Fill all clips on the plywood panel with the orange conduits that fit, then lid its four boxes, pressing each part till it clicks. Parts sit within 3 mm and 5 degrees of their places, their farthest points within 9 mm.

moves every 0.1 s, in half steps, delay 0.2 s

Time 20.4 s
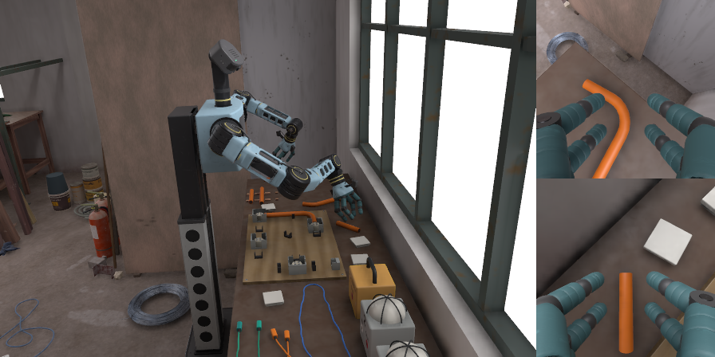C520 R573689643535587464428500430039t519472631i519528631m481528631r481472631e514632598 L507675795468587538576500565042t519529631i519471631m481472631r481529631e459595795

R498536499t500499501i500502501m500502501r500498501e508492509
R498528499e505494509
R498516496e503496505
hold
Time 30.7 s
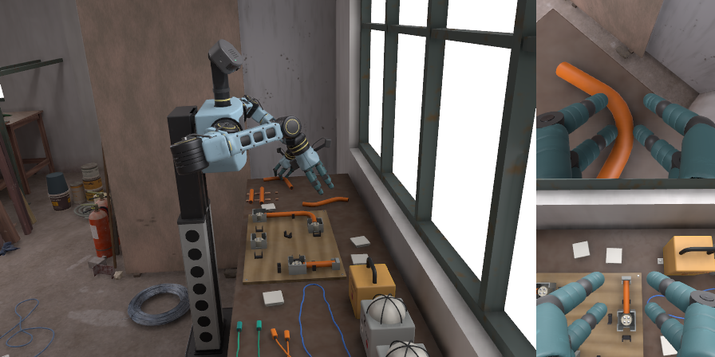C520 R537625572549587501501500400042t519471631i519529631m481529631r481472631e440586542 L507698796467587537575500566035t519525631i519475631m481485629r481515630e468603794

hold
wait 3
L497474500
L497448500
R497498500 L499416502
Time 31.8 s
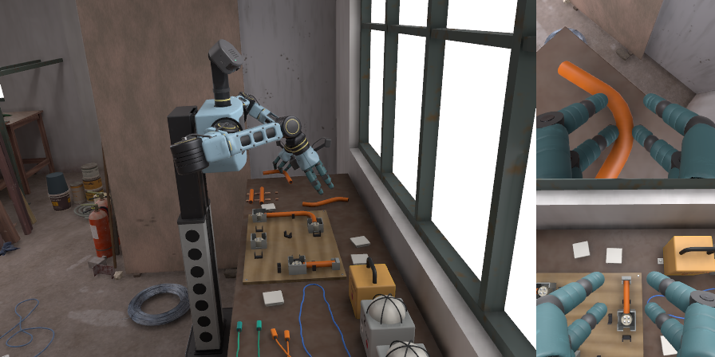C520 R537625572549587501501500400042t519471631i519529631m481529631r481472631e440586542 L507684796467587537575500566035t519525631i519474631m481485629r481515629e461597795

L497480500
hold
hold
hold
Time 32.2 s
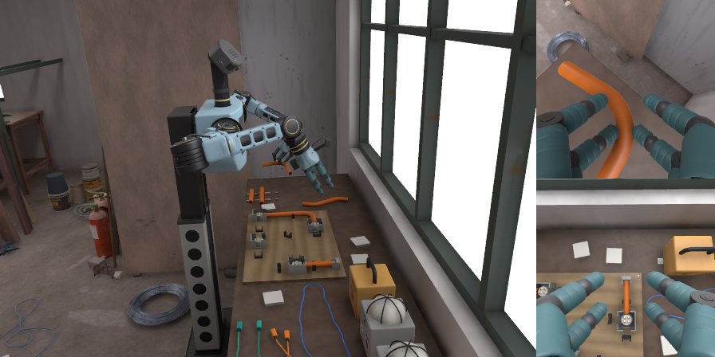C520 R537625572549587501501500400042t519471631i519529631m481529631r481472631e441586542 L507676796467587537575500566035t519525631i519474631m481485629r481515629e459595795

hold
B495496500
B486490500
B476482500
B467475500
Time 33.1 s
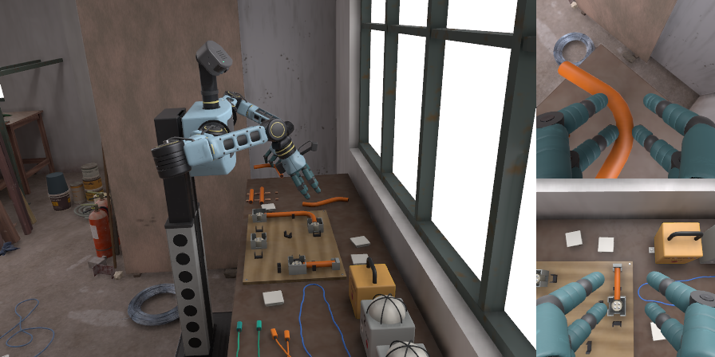C520 R521625560549587501501500400042t519471631i519529631m481529631r481472631e421586528 L491676783467587537575500566035t519525631i519474631m481485629r481515629e440595781

R500500500 B447460499
B449462499
B453465500
B459469500
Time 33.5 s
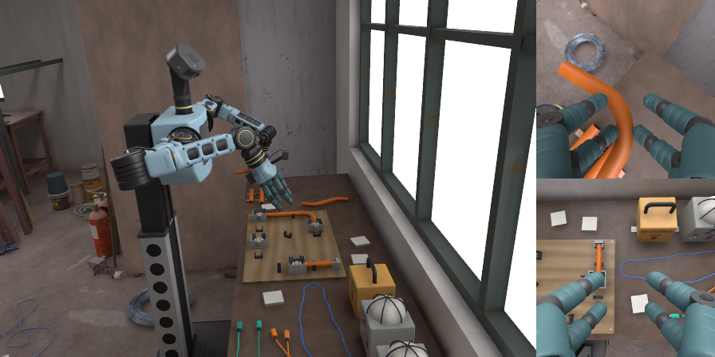C520 R499625542549587501501500400042t519471631i519529631m481529631r481472631e399586511 L469676766467587537575500566035t519525631i519474631m481485629r481515629e418595764

B466474500
B475481500
B484488500
hold
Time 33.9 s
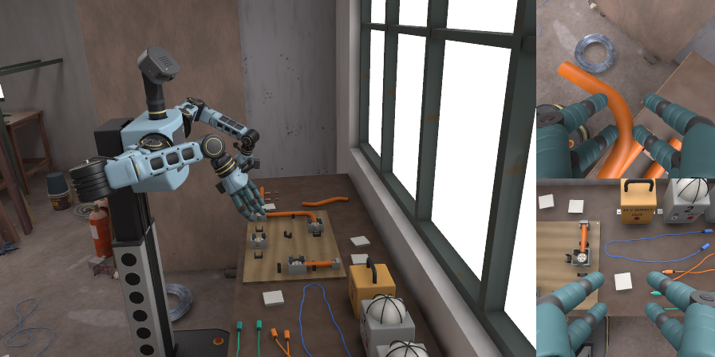C520 R481625529549587501501501400042t519471631i519529631m481529631r481472631e384586500 L452676753467587538575500566035t519525631i519474631m481485629r481515629e403595752

hold
hold
hold
hold
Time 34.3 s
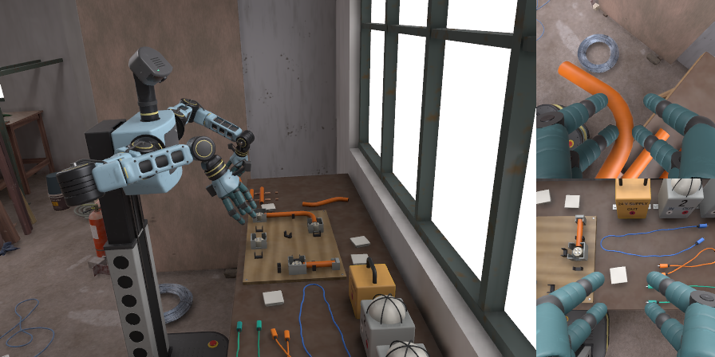C520 R479625528549587501501500400042t519471631i519529631m481529631r481472631e383586498 L449676752467587538575500566035t519525631i519474631m481485629r481515629e402595751

hold
hold
hold
hold
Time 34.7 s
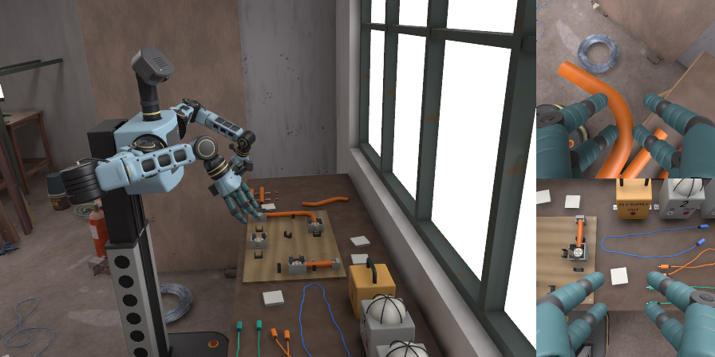C520 R479625528549587501501500400042t519471631i519529631m481529631r481472631e383586498 L450676752467587538575500566035t519525631i519474631m481485629r481515629e402595751

hold
hold
hold
L500498484500508500500
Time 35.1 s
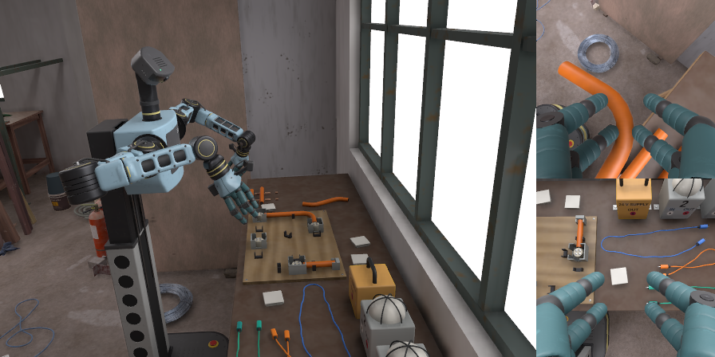C520 R480625528549587501501500400042t519471631i519529631m481529631r481472631e383586498 L450676752467587537575500566035t519525631i519474631m481485629r481515629e402595751

L504500467500518500500
L510500444500530500500
L512500428500538500500
L513500418498542499500
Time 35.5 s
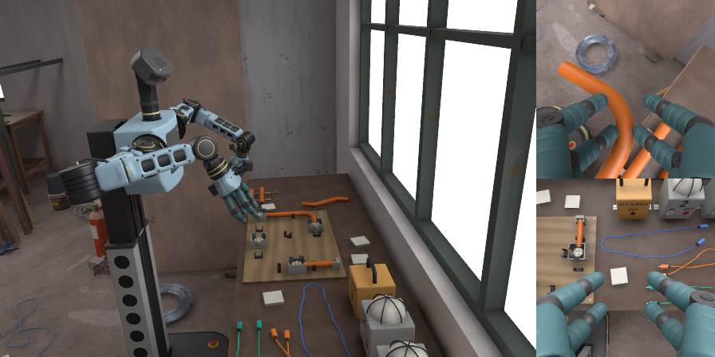C520 R480625528549587501501500400042t519471631i519529631m481529631r481472631e383586498 L451676747470587540581500559035t519525631i519474631m481485629r481515629e403596751

L511500414497546500500
L512500412497546500500
L514500413499546502500
L514500413500546500500
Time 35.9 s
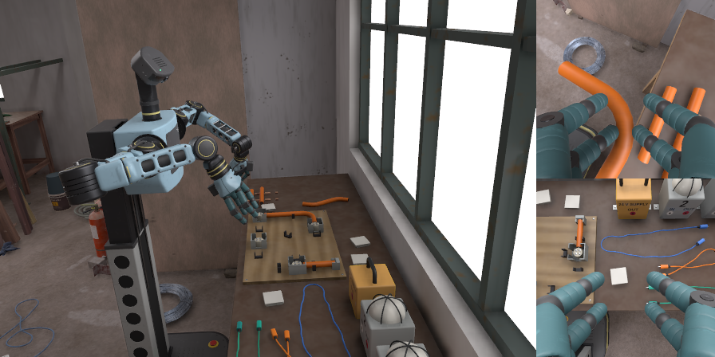C520 R480625528549587501501500400042t519471631i519529631m481529631r481472631e383586498 L453676733482587546594500535035t519525631i519474631m481485629r481515629e408599751

L512502415500546500500
L512502415498546499500
L512500415497546500500
L512500415499546502500
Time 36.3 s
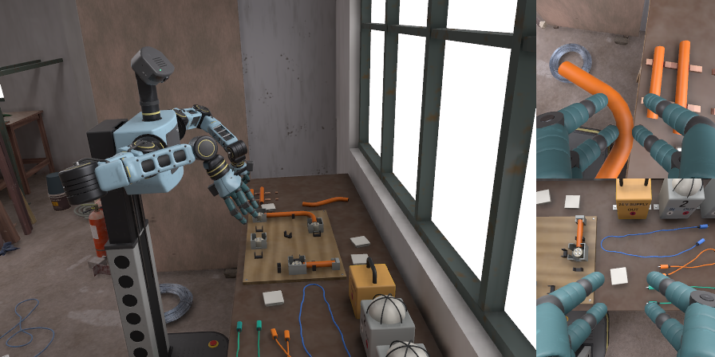C520 R480625528549587501501500400042t519471631i519529631m481529631r481472631e383586498 L456677718495587550600501508035t519525631i519474631m481485629r481515629e416604748

L512500415499546502500e558532473
L514500416500546500500e560530471
L514500416498546499500
L514500416498548499500
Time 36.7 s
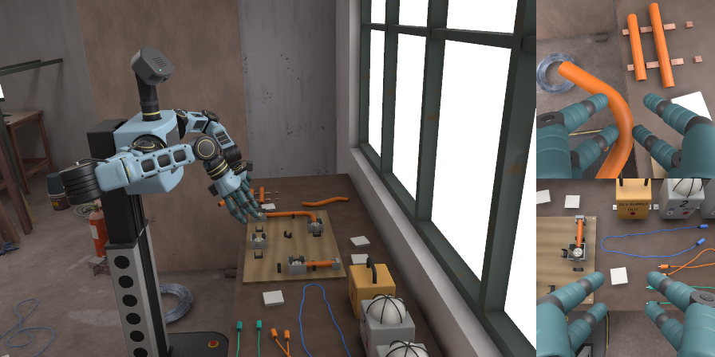C520 R480625528549587501501500400042t519471631i519529631m481529631r481472631e383586498 L459677703509587549598501480035t519525631i519474631m481485629r481515629e425610744

L512500415499548502500
L512500415499546502500e559522455
L512502415499546502500e565508452
L514502416498546499500e570492449
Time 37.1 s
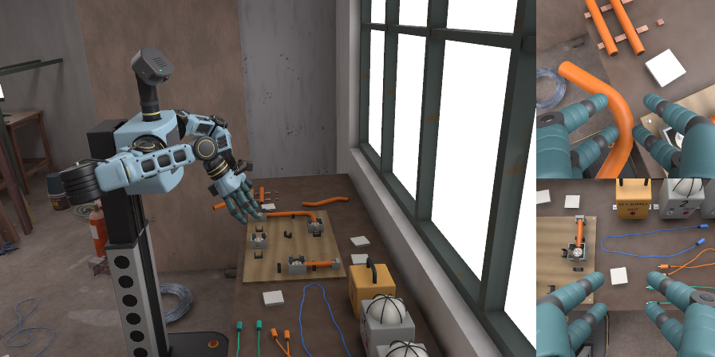C520 R480625528549587501501500400042t519471631i519529631m481529631r481472631e383586498 L462677688522587544588502453035t519525631i519474631m481485629r481515629e435616737

L514500416498546499500e572480445
L514500416499546502500e573472441
L514500419499546502500e569466437
L514500419499548502500e558474438
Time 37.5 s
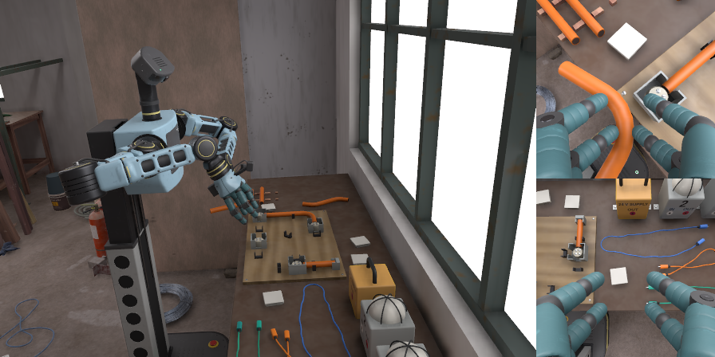C520 R480625528549587501501500400042t519471631i519529631m481529631r481472631e383586498 L465677672533587536572501431035t519525631i519474631m481485629r481515629e448614727

L514500419499548502500e545484441
L514500419499546502500
L513500418500546500500
L513500418498546499500
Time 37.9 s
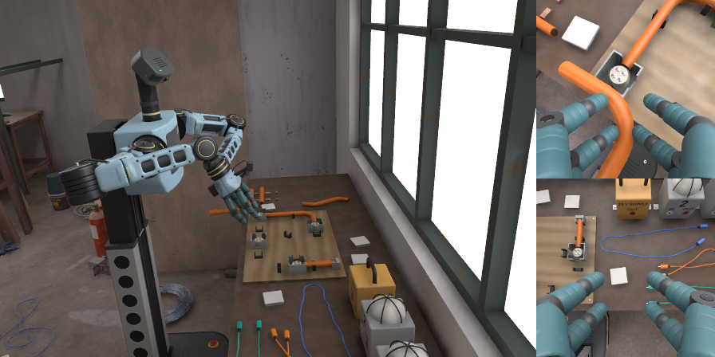C520 R480625528549587501501500400042t519471631i519529631m481529631r481472631e383586498 L468677658541587526550502413035t519525631i519474631m481485629r481515629e457610716

L513500418498548499500
L515500417497548500500
L515500417499546502500
L514500419499546502500
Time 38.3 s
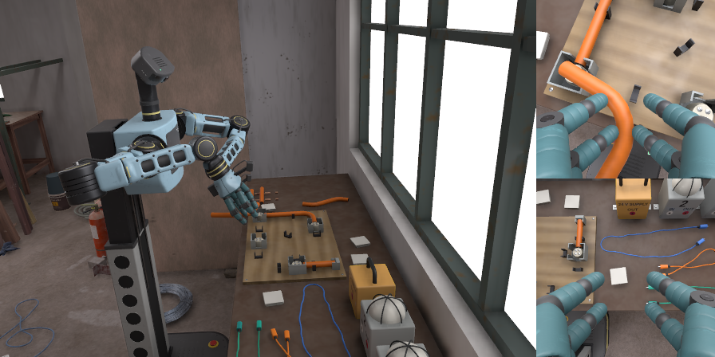C520 R480625527549587501501500400042t519471631i519529631m481529631r481472631e383586498 L471678643547587514524502403035t519525631i519474631m481485629r481514629e462610707

L516500420499546502500
L517498419498548499500
L517498419498548499500
L515498417497548500500
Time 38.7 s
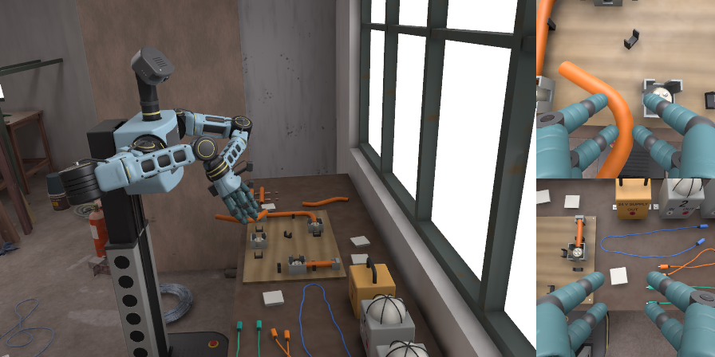C520 R480625528549587501501501400042t519471631i519529631m481529631r481472631e383586498 L474678628548588501496503400035t519525631i519474631m481485629r481514629e465609699

L515500417497546500500
L517500419497546500500
L517500419500546500500
L517498419500548500500
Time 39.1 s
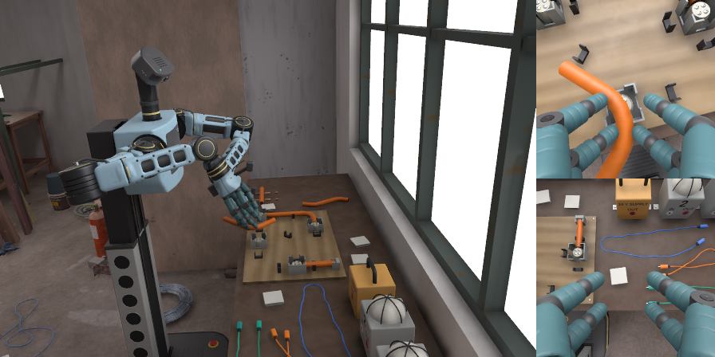C520 R480625528549587501501500400042t519471631i519529631m481529631r481472631e383586498 L476678613546588487468503405035t519525631i519474631m481485629r481514629e466607691

L517498419500548500500
L515498417497548500500
L517500419497546500500
L517498419497546500500
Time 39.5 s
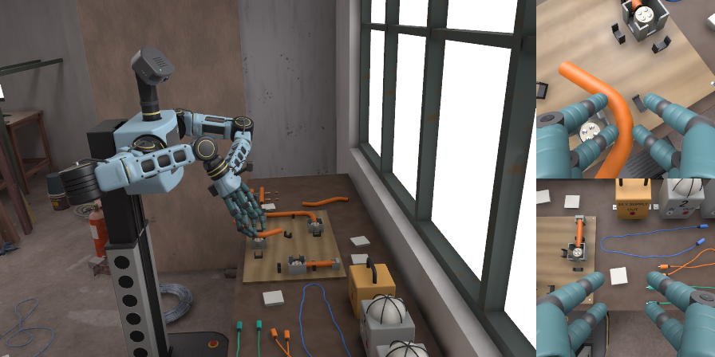C520 R480625527549587501501501400042t519471631i519529631m481529631r481472631e383586498 L479678598540588476443504418035t519525631i519474631m481485629r481514629e467606683

L517500419498546499500
L517502421498546499500
L516508426498542499500
L513518443497532500500
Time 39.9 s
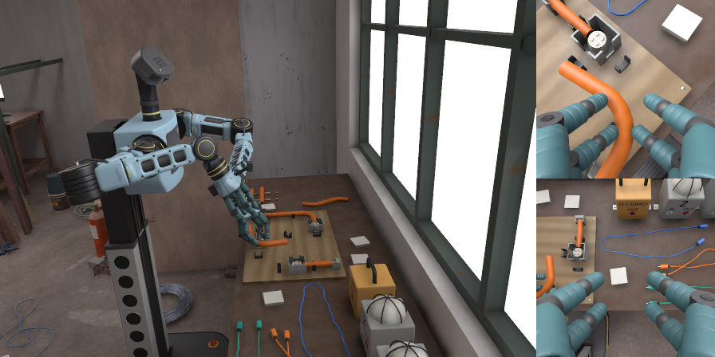C520 R480625528549587501501500400042t519471631i519529631m481529631r481472631e383586498 L482679583532588465423504437035t519525631i519474631m481485629r481514629e467606674

L507526462499522502500
L503522484
L501510496
L499502502498502499500
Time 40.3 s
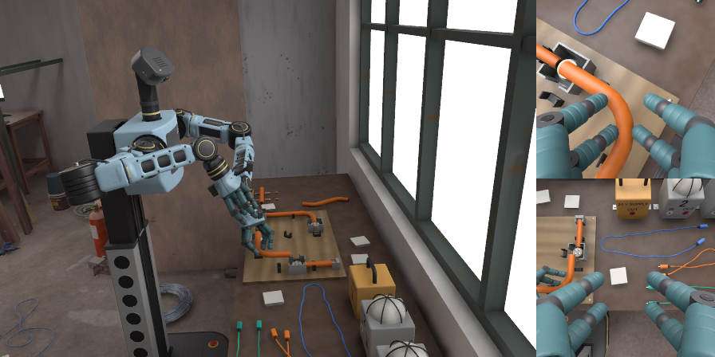C520 R480625527549587501501501400042t519471631i519529631m481529631r481472631e383586498 L484683574526588461414503450035t519525631i519474631m481485629r481514629e465608668

hold
hold
L497506503500496497500
L496516505500492497500
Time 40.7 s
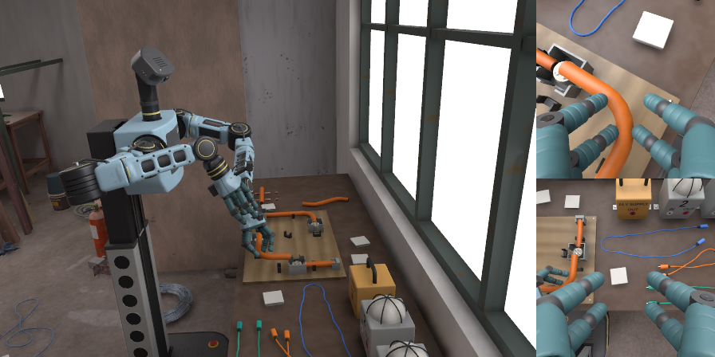C520 R480625528549587501501501400042t519471631i519529631m481529631r481472631e383586498 L484683574526588460413503451035t519525631i519474631m481485629r481514629e465608668

L496526505
L497532503501496498500
L497534503
L497534503
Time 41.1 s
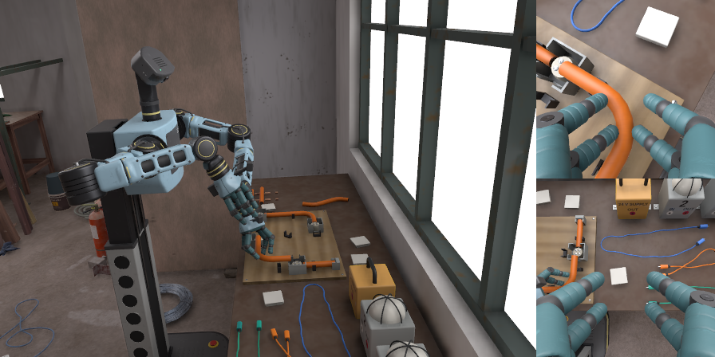C520 R480625528549587501501501400042t519471631i519529631m481529631r481472631e383586498 L484687574528588461415504448035t519525631i519474631m481485629r481514629e464610667

L497530503
L499526502
L499524502
L499524502
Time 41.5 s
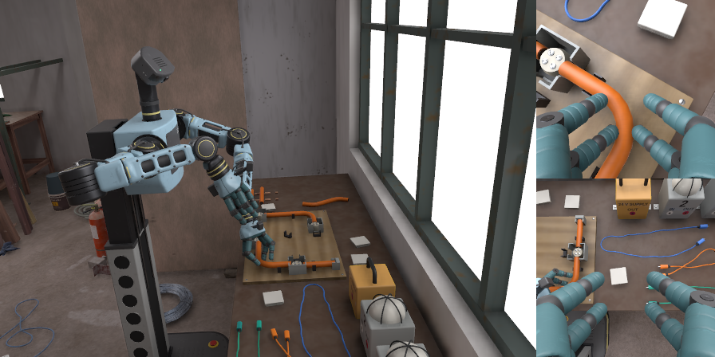C520 R480625528549587501501501400042t519471631i519529631m481529631r481472631e383586498 L484693575528588462415504448035t519525631i519474631m481485629r481514629e463614666

L497528503
L499532502
L500532503
hold
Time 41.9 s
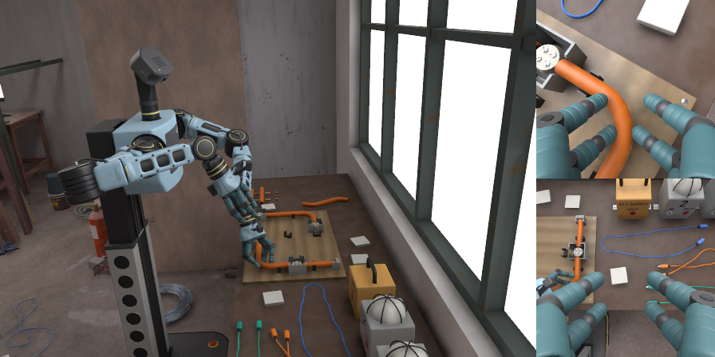C520 R479625528549587501501500400042t519471631i519529631m481529631r481472631e383586498 L484695574529588462415505448035t519525631i519474631m481484628r481514628e463615665

hold
hold
L502508504m500508498r500494498
L499492504m500501500r500500501
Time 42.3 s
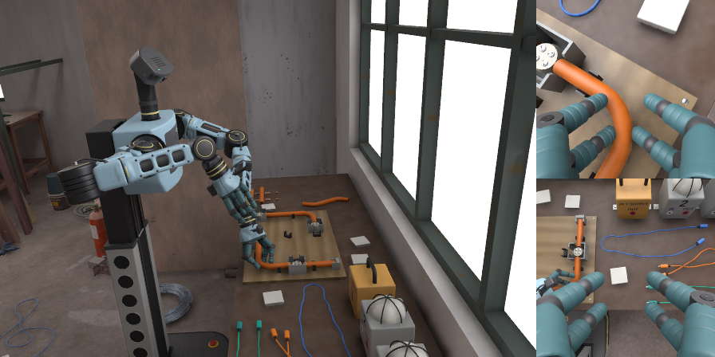C520 R479625528549587501501501400042t519471631i519529631m481529631r481472631e383586498 L484695574529588462415505448035t519525631i519474631m481484627r481513627e462615664

L500490503t500502500i500498500m500498500r500502500
L501486506t500505500i500495500m500496500r500504500
L501470508t500504500i500497500
L503452518498496499500
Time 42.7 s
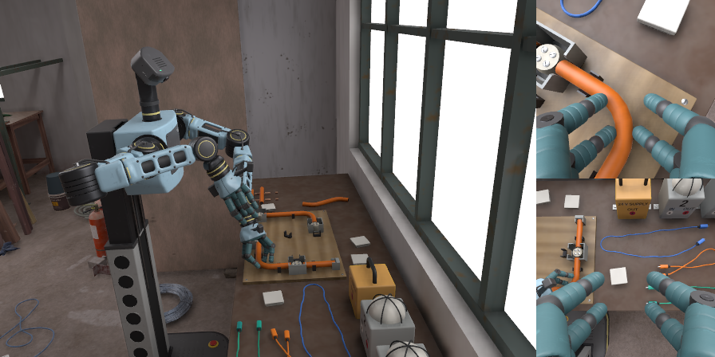C520 R480625527548587501501501400042t519471631i519529631m481529631r481472631e383586498 L484694574528588462415504448038t519527631i519473631m481482628r481517628e463614666

L519446546498486499500m500496501r500506501
L536452576497476500500m500494502r500508502
L549470601497468500500m500493503r500509503
L555484614497464500500m500494502
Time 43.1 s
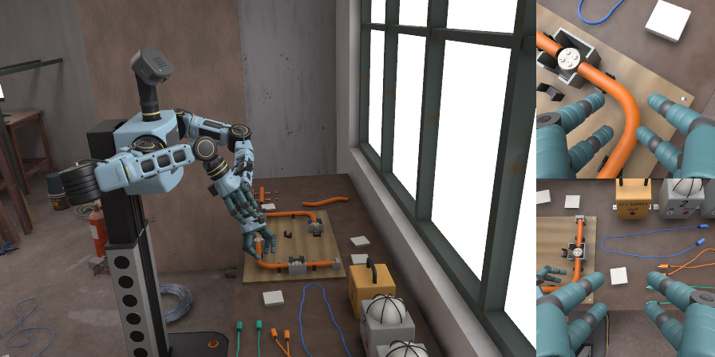C520 R480625527549587501501501400042t519471631i519529631m481529631r481472631e383586498 L487686581531588463419504442042t519530631i519471631m481478628r481521628e466609673

L556494618498462499500m500496502r500504502
L556498618498462499500r500503501
L556498618498462499500
L556500618497464497500m500499500
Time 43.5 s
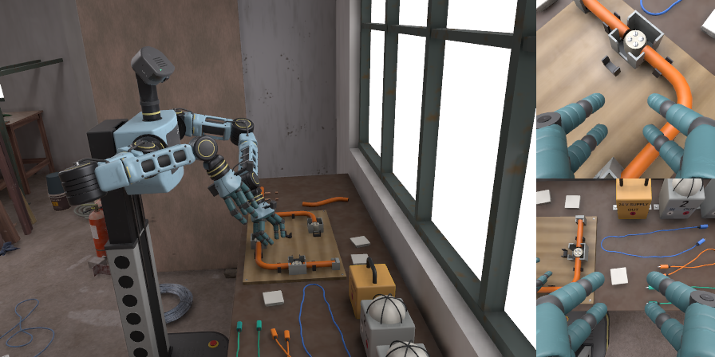C520 R480625528549587501501501400042t519471631i519529631m481529631r481472631e382586498 L497684601539587469433503426042t519530631i519471631m481472631r481528631e467607688

L556500618497464497500
L556500618498462499500
L556500618500462497500
L556500618500462497500
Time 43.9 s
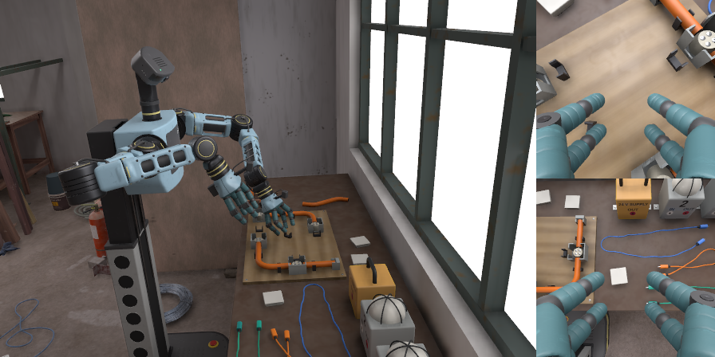C520 R480625528549587501501501400042t519471631i519529631m481529631r481472631e382586498 L508684621546586477451502413042t519530631i519471631m481471631r481529631e464607702

L555500617500462497500
L556500618500462497500
L556500618500462497500e480490543
L556498618498464496500
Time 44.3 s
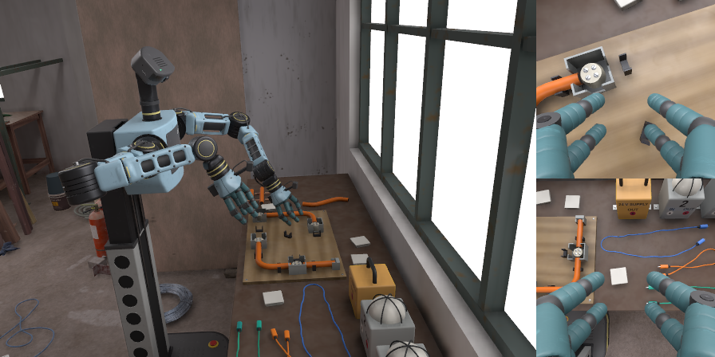C520 R480625528549587501501501400042t519471631i519529631m481529631r481472631e382586498 L518684641551585487472502404042t519530631i519471631m481471631r481529631e460606712

L556498618498464496500
L556498618500462497500
L556500618500462497500
L558500616500462497500
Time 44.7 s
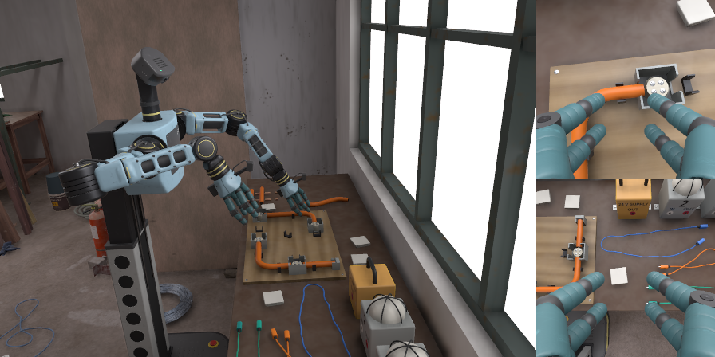C520 R480625528549587501501501400042t519471631i519529631m481529631r481472631e382587498 L529684662554584498494501400042t519530631i519471631m481471631r481529631e457605719

L556500615500462497500
L558498616501462496500
L555498617501462496500
L556498615501464496500e506502489
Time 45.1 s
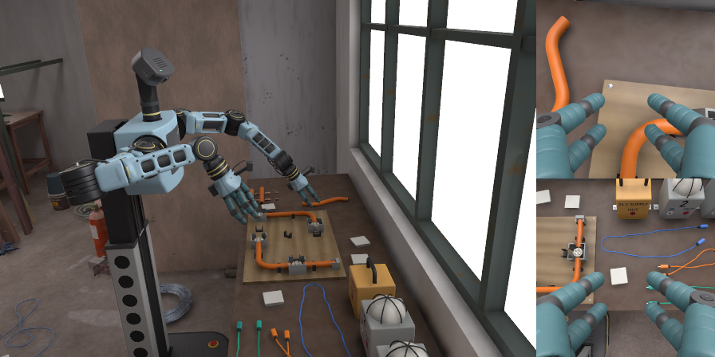C520 R480625528549587501501501400042t519471631i519529631m481529631r481472631e382587498 L539684682554584510517501401042t519530631i519471631m481471631r481529631e455606721

L556502612501464496500
L552506604501466496500
L540512581501474496500
L526518554500482497500
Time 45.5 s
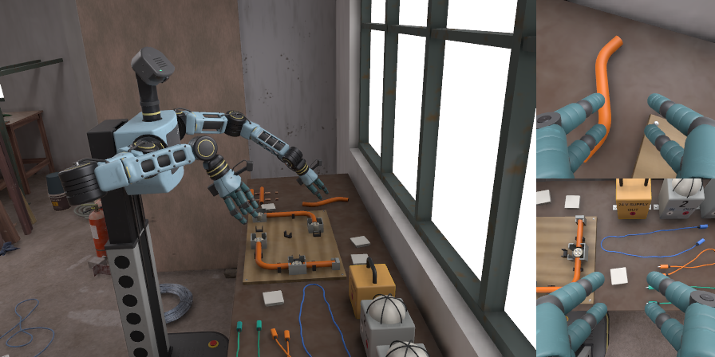C520 R480625528549587501501500400042t519471631i519529631m481529631r481472631e382586498 L549684702552583522538500407042t519530631i519471631m481471631r481529631e457607718

L513514528
hold
hold
L497500500501500498500
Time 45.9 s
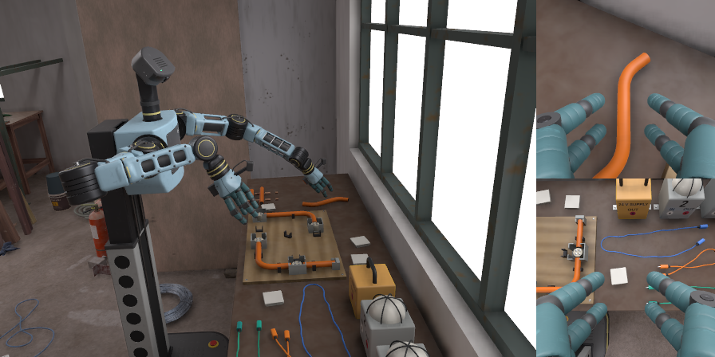C520 R480625528549587501501501400042t519471631i519529631m481529631r481472631e382586498 L553687709551582525545500411042t519530631i519471631m481471631r481529631e458610715

hold
hold
L497516500t500499500r500499500
L497532500t500492498i500511498m500511498r500489498
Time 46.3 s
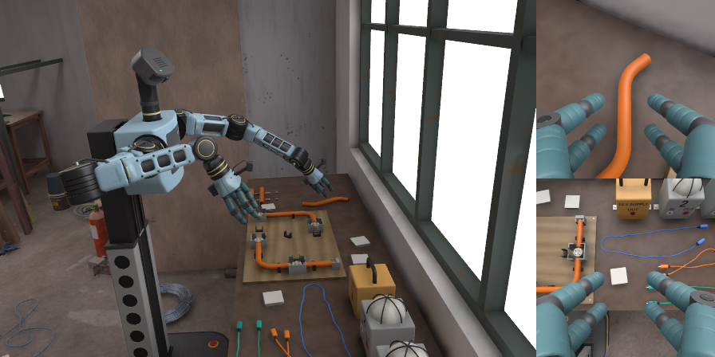C520 R480625528549587501501501400042t519471631i519529631m481529631r481472631e382586498 L553687709551582526545500411042t519530631i519471631m481471631r481529631e458610715

L496544502t500496500i500503500m500503500r500497500
L496544502500498500500t500490497i500515496m500516496r500485496
L496536502t500501501i500498501m500498501r500502501
L497530500
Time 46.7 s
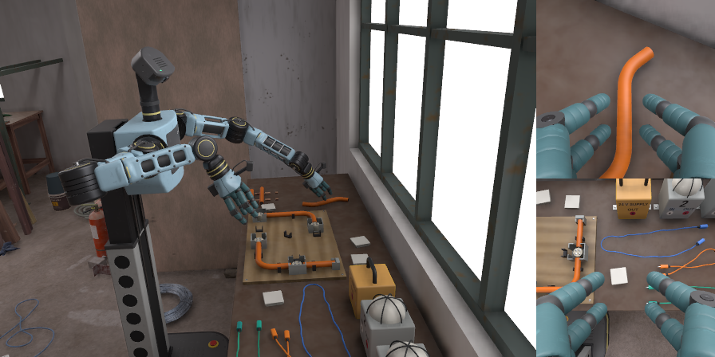C520 R480625528549587501501501400042t519471631i519529631m481529631r481472631e382586498 L553693709551582526545500411030t519524630i519478630m481477630r481522630e458613712

Lr500507502
L497508500
hold
hold
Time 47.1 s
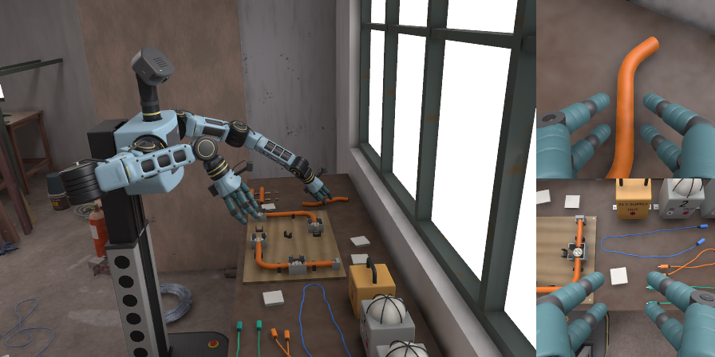C520 R480625528549587501501501400042t519471631i519529631m481529631r481472631e382586498 L553697709551582526546500411034t519525631i519475631m481475631r481525631e459616710

hold
Lm500506502r500493502
Lm500515496r500485496
Lm500515496r500485496
Lm500515495r500485495
Lm500514494r500486494
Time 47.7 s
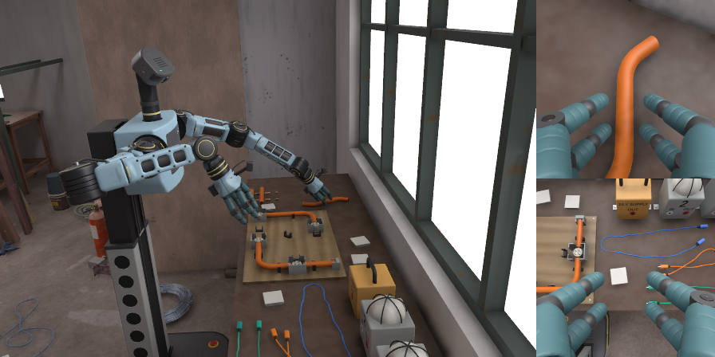C520 R480625528549587501501501400042t519471631i519529631m481529631r481472631e382586498 L553698709551582526546500411034t519525631i519475631m481483631r481517631e459616710

Lm500514494r500486494
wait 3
L497476500
L496452499
L490424487500498500500
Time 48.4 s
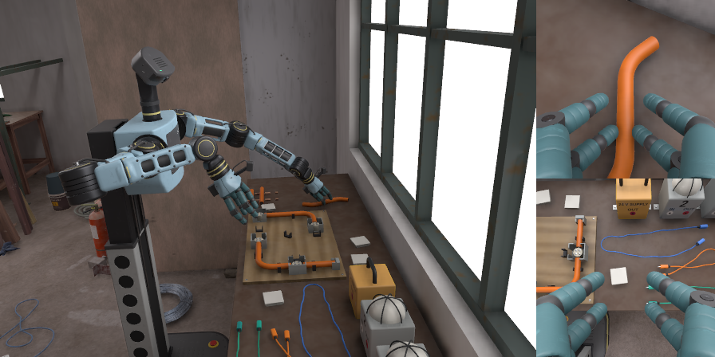C520 R480625528549587501501501400042t519471631i519529631m481529631r481472631e382586498 L553697709551582526546500411034t519525631i519475631m481485629r481514630e459615710

L480410471500496500500
L464416443500492500500
L450436419501488498500
L442462399501484498500
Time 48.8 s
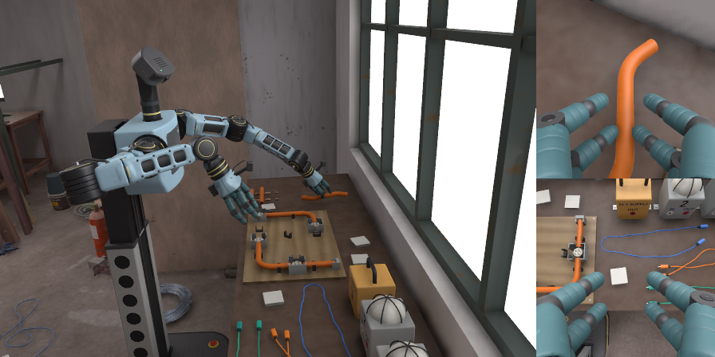C520 R480625528549587501501501400042t519471631i519529631m481529631r481472631e382586498 L551685706551582527547500412035t519525631i519475631m481485629r481514630e457607717

L439482391500482500500e515490476
L438494388500482500500e520498462
L436500389500482500500e525500453
L434502387500482500500
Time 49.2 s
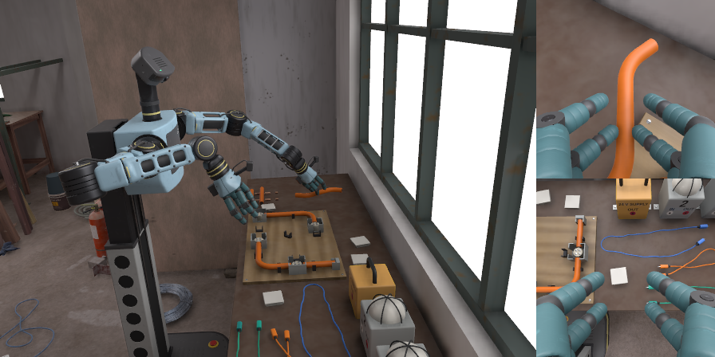C520 R480625528549587501501501400042t519471631i519529631m481529631r481472631e382586498 L541678689549581532555500416035t519525631i519475631m481485629r481514630e459605715

L436500389500482500500
L437498387500484500500
L437500387502484501500
L436500389503484500500
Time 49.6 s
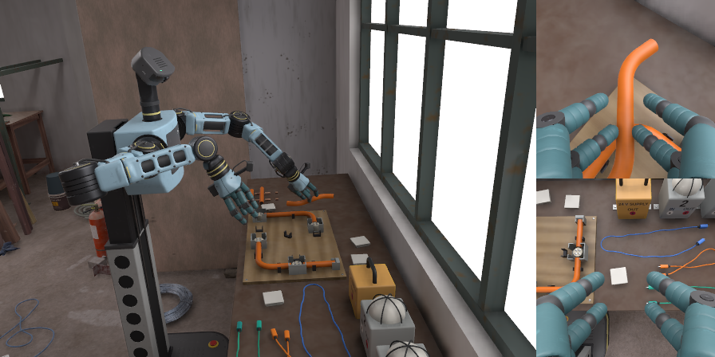C520 R480625528548587501501501400042t519471631i519529631m481529631r481472631e382587498 L531678670546581537563500423035t519525631i519475631m481485629r481514630e463606706

L436500389501482498500
L437500390500482500500
L436500392500482500500
L438504396500484500500
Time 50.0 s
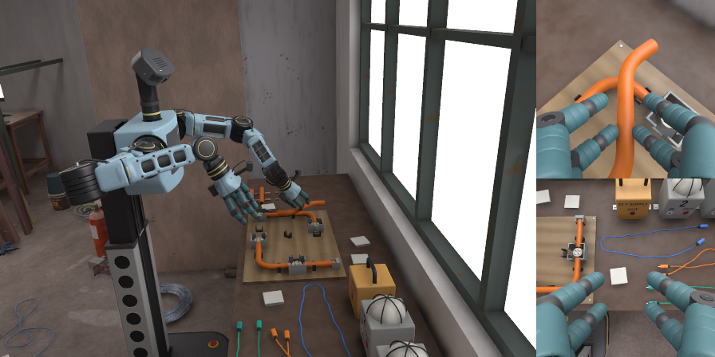C520 R480625527549587501501501400042t519471631i519529631m481529631r481472631e382587498 L520678651542580542571500429035t519525631i519475631m481485629r481514630e466609691

L443510402500486500500
L457518426500488500500
L471522453
L484518479
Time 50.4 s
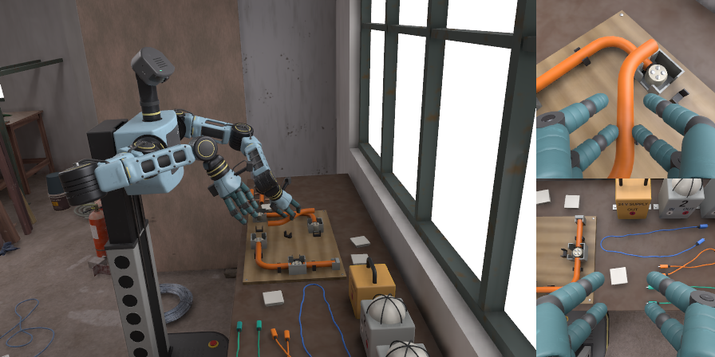C520 R480625527549587501501501400042t519471631i519529631m481529631r481472631e382587498 L509680633538580546577500437035t519525631i519475631m481485629r481514630e465613675

hold
L497502500
L499500502
hold
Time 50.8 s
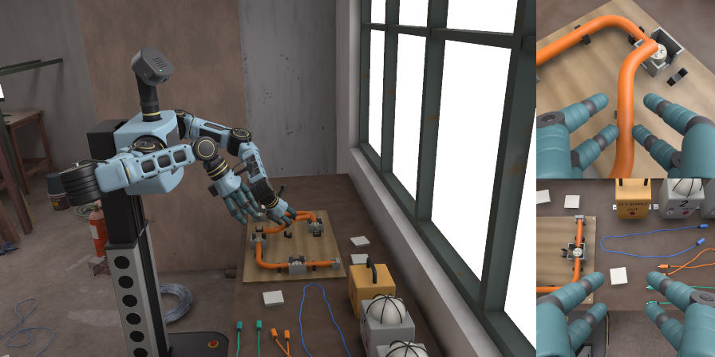C520 R480625528549587501501501400042t519471631i519529631m481529631r481472631e383587498 L507683628537580547579501438035t519525631i519475631m481485629r481514630e464615672

L499500502
L497510503500500497500
L498520506
L498530506
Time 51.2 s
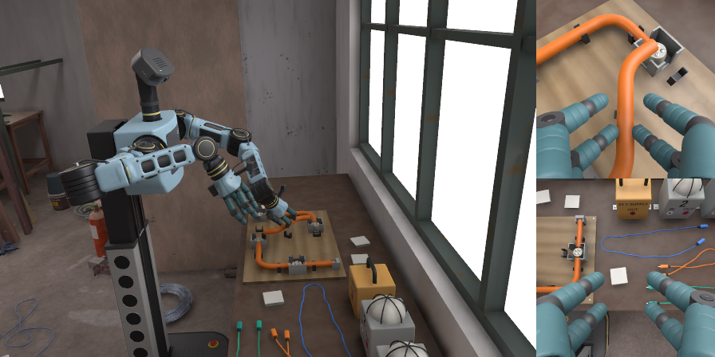C520 R480625527549587501501501400042t519471631i519529631m481529631r481472631e382587498 L507683628537580547579500438035t519525631i519475631m481485629r481514630e464615672

L498532506
L497532503
L497530503
L499528502
